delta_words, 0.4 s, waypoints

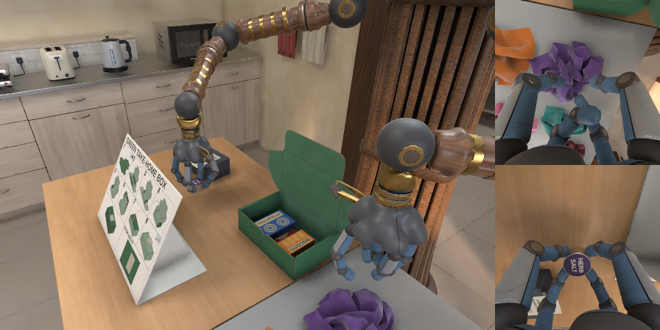R -186 614 941, 0 100 0, -99 0 15, 50, tips 0 -35 178, 34 0 178, 0 35 178, -35 0 179. L 244 505 444, 2 100 0, 6 0 100, 0, tips 0 45 179, 45 0 179, 0 25 114, -5 0 175. Base. Camera 1487, -1 50 87, 100 1 0

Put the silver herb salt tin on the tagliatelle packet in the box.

R right 60 up 60 near 50 tipaway 0 close 15t500512495i483500492m500484492r519500492 L right 0 tipaway 0 open 1t500501501i501500500m501500500r500499500 B500500500
